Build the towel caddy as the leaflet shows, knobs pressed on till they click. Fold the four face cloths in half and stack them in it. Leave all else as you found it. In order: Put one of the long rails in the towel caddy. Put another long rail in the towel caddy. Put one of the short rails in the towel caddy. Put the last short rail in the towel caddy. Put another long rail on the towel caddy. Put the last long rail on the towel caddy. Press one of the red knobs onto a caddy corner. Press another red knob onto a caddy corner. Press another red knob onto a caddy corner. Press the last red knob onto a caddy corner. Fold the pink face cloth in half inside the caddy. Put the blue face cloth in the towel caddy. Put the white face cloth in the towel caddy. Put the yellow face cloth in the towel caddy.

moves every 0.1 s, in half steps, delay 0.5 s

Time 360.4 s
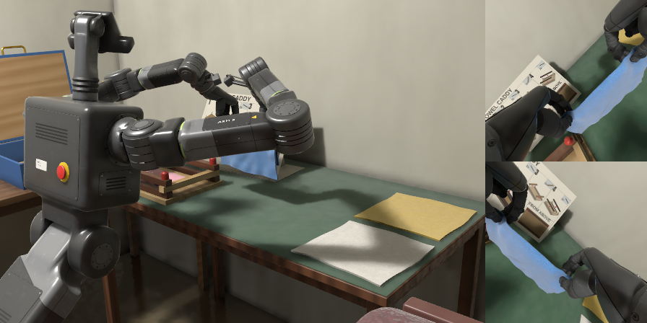C517 R515591619500600500558500582001t518544622i523562626m507560625r490543556l478542551e520562524 L482591652500600500418501443000t516456621i524440625m505443625r490457556l478458551e397559680

R446498544 L444498543
R446498544 L446498544
R446498544 L448500544e434504515
R447498542 L448500544e433504512
R448498544 L446498544
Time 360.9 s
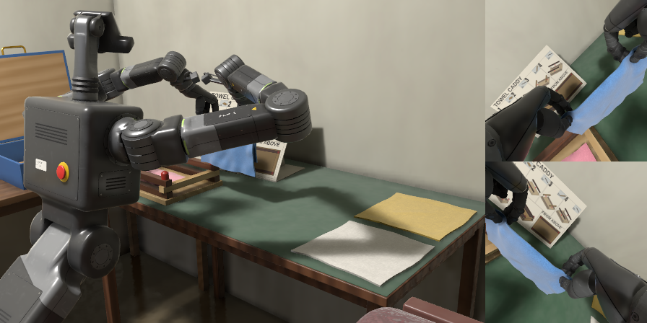C517 R500590626500600500557500582001t518544622i523562626m507560625r490543556l478542551e521559534 L467590659500600500418500442000t516456621i524440625m505443625r490457556l478458551e383560687

R449500542 L446498544
R449500542 L446498544
R447500542 L446498544
R449498542 L446498544
R449498542 L449498542
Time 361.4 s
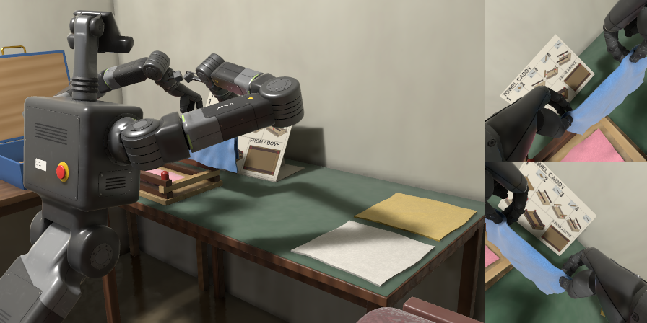C517 R486590637500600499557501582001t518544622i523562626m507560625r490543556l478542551e519554551 L453591670500600500418500442000t516456621i524440625m505443625r490457556l478458551e366561691

R450500543 L449500542
R450500543 L450500545
R452502545502498501500 L451502547
R454502546 L453502548
R457506547 L455504549e450506486
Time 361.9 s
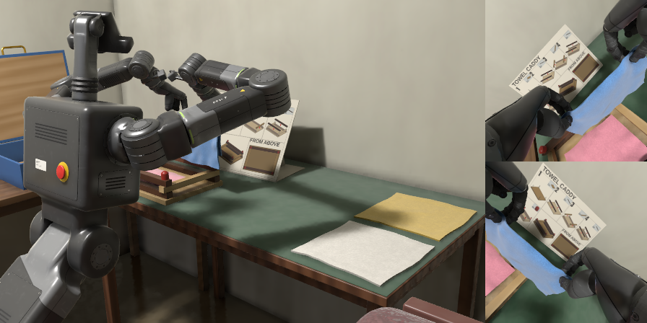C517 R473591649500600499557501582001t518544622i523562626m507560625r490543556l478542551e513551568 L440591682500600500418500442000t516456621i524440625m505443625r490457556l478458551e349565692

R459506548i498483494 L459506550e454502485
R461512548 L461510550
R464518547 L463518549
R475532538 L473532538
R485544527 L483544526
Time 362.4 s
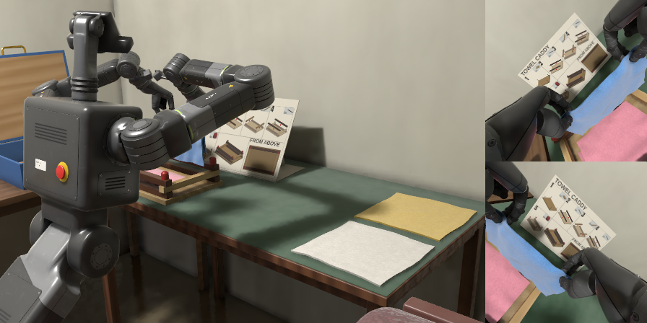C517 R460592661500600500556501583001t518544622i523562626m507560625r490543556l478542551e504550583 L427592694500600500418500442000t516456621i524440625m505443625r490457556l478458551e334569690

R496542513 L494542513
R501530503 L499530504
R503514497 L501512498
R501504496
hold
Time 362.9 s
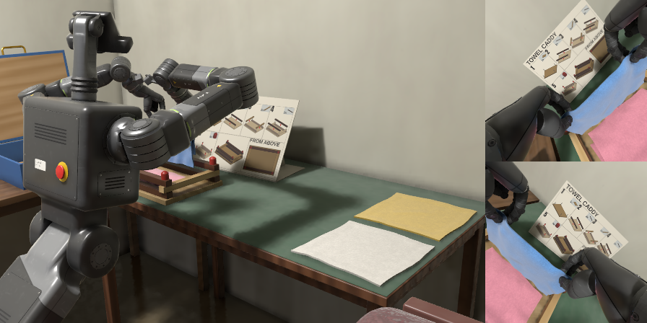C517 R451598673500600499556501583001t518544622i525561626m507560625r490543556l478542551e494552595 L418598706500600500418500442000t516456621i524440625m505443625r490457556l478458551e323571686

hold
hold
hold
hold
hold
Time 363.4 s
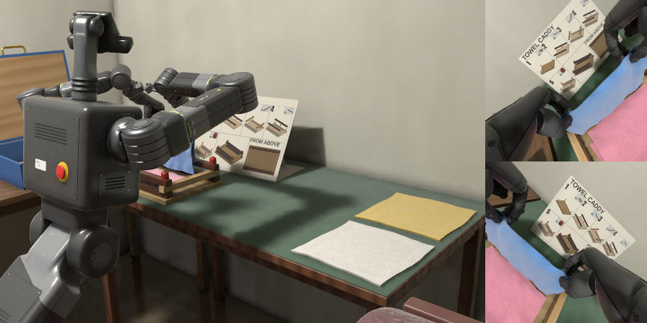C517 R451603675499600500556500583001t519544622i525561626m507560625r490543556l478542551e494555597 L418603707500600500418500442000t516456621i524440625m505443625r490457556l478458551e322573685

hold
hold
hold
R503502497 L503502497
R505506497 L505506497
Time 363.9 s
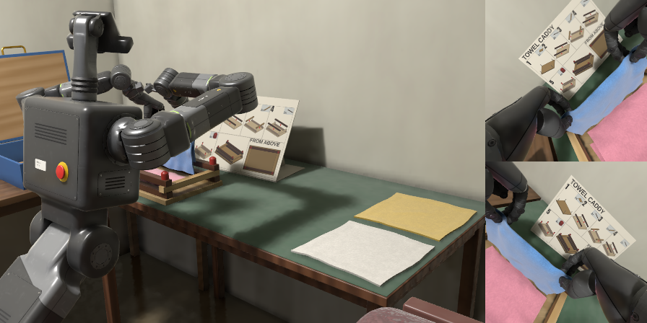C517 R451603675499600500556500583001t519544622i525561626m507560625r490543556l478542551e494555597 L418603707500600500418500442000t516456621i524440625m505443625r490457556l478458551e322573685

R508512496 L506512496
R506514496 L506514496
R502516492501500498500 L502516492
R497516489 L499514491
R494512486 L492512487501498498500
R490508484503500499500 L490510484
R488508484 L488508486503500499500
R488510486 L487508487503500499500
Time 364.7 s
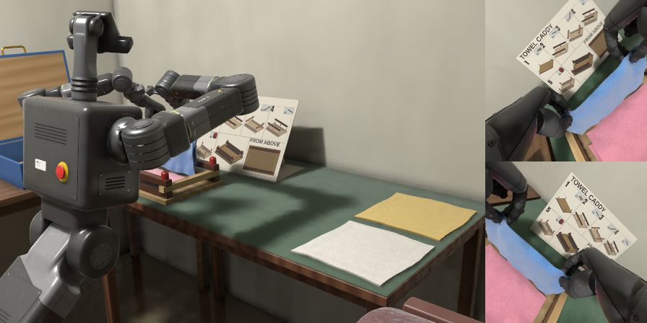C517 R452606674499600500557500583001t519544622i525561626m507560625r490543556l478542551e495557597 L419606707500600500418500442000t516456621i524440625m505443625r490457556l478458551e322574685

R490510486 L488508486
R490510486503500499500 L488510486501500498500
R490512486 L490512486
R490512486 L490512486501500498500
R490512486501500498500 L490510486
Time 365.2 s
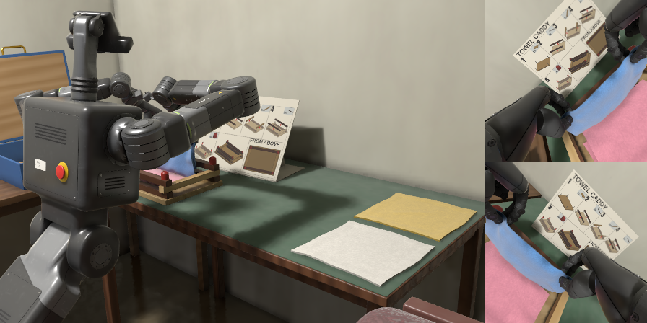C517 R450610672501600501556498583001t519544622i525561626m507560625r490543556l478542551e495558596 L417610705501600501419501442000t516456621i524440625m505443625r490457556l478458551e319575684

R490512486 L489510488503500499500
R490512486503500499500 L489512488
R490512486 L489512488
R490512486 L490512486501500498500
R490512486 L490512486
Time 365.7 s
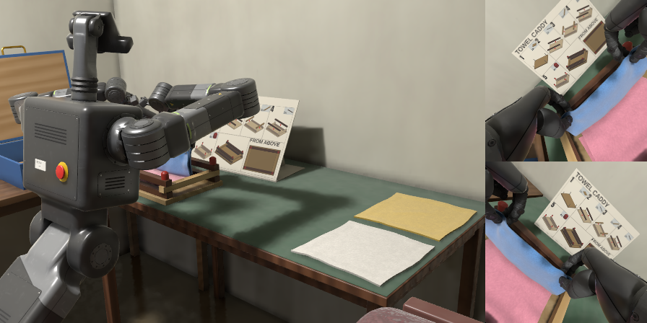C517 R448613669501600502556497583001t519544622i525561626m507560625r490543556l478542551e495559597 L414613702502600501419503442000t516456621i524440625m505443625r490457556l478458551e315576682

R490510486503500499500 L487512487
R490510486 L490510486501500498500
R490512486 L490510486
R490512486501500498500 L489512488503500499500
R490512486 L490512486
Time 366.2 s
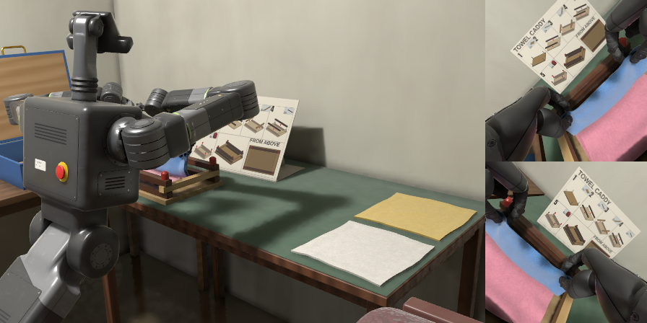C517 R445617666502600504556496582001t519544622i525561626m507560625r490543556l478542551e495561598 L412617699504600502419504442000t516456621i524440625m505443625r490457556l478458551e311576680

R490512486 L489512488
R490512486502500501500 L490510486501500498500
R490512486503500499500 L490512486
R490512486 L490512486
R492510487 L489510488
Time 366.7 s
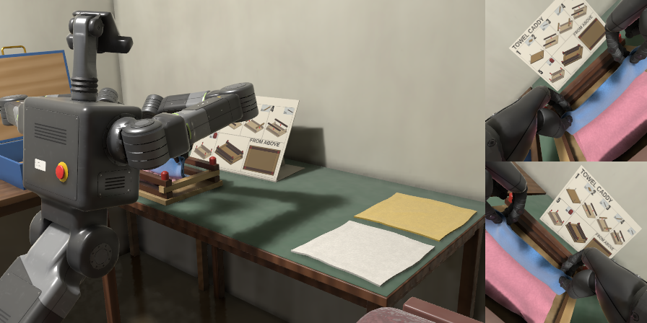C517 R442620663503600505556494582001t519544622i525561626m507560625r490543556l478542551e494562599 L409620696505600503419506442000t516456621i524440625m505443625r490457556l478458551e308577677

R494506492
L497500495501500498500
hold
R501498496
hold
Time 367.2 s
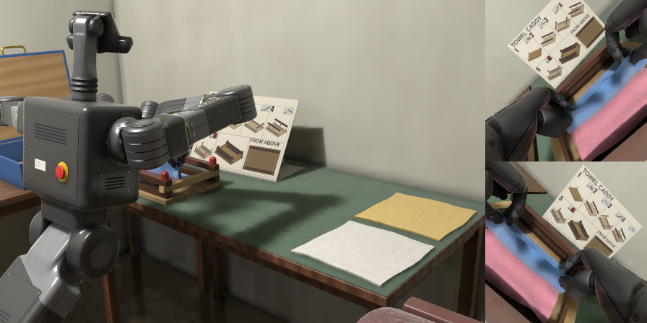C517 R439624661504600506556493582001t519544622i525561626m507560625r490543556l478542551e493564600 L406624693506600504419507442000t516456621i524440625m505443625r490457556l478458551e304577675

hold
hold
R503498497 L503498497
R504498495
hold
hold
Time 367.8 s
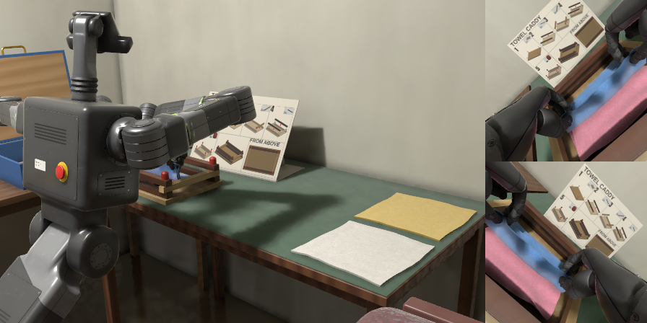C517 R439625660504600506556493582001t519544622i525561626m507560625r490543556l478542551e492565600 L405625693507600504419508442000t516456621i524440625m505443625r490457556l478458551e303576674

R501498498
hold
R499500496 L499498497
R498502493503500499500 L496502494502500501500
R494504492 L494504492
R492506491 L492506491
R495508490 L492506491
R495508490 L494506492501500498500
R495506490 L494506492
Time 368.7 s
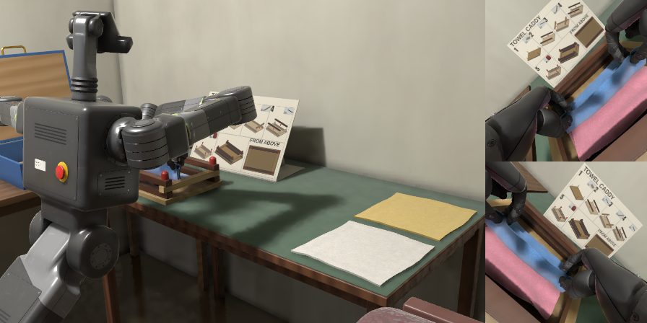C517 R439625659504600506556493582001t519544622i525561626m507560625r490543556l478542551e493565600 L406625692507600504419508442000t516456621i524440625m505443625r490457556l478458551e304577674

R494506492 L492506491
R494506492503500499500 L492506491
R494506492 L494506492
R495506490 L494506492
R495506490 L494506492503500499500
